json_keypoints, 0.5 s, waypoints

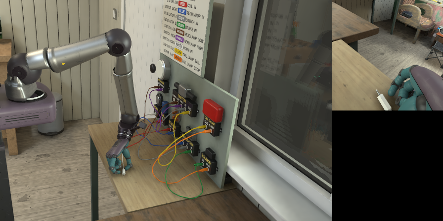R 358 -223 -2, 8 -43 -90, -95 -29 5, 14, tips 17 26 107, 18 67 108, 6 43 74, -10 40 66, -21 39 60. Base. Camera -85 -1220 742, 49 78 -39, 86 -50 7
{"arm": {"points": [347.8, -171.7, 106.2, 374.0, -218.3, -2.6, 341.1, -228.4, -0.7], "thumb": [17.2, 26.0, 106.5], "index": [17.6, 67.4, 108.2], "middle": [6.1, 43.4, 74.0], "ring": [-10.1, 40.1, 65.9], "little": [-21.2, 39.5, 59.6]}, "base": [0.0, 0.0, 0.000]}

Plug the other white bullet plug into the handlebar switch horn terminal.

{"arm": {"points": [347.7, -171.1, 103.7, 370.0, -219.1, -4.8, 344.3, -226.8, -3.4], "thumb": [16.8, 30.4, 106.9], "index": [17.6, 61.4, 108.2], "middle": [6.5, 43.1, 73.7], "ring": [-10.1, 40.0, 65.7], "little": [-21.8, 39.6, 59.2]}, "base": [0.1, 0.0, 0.000]}
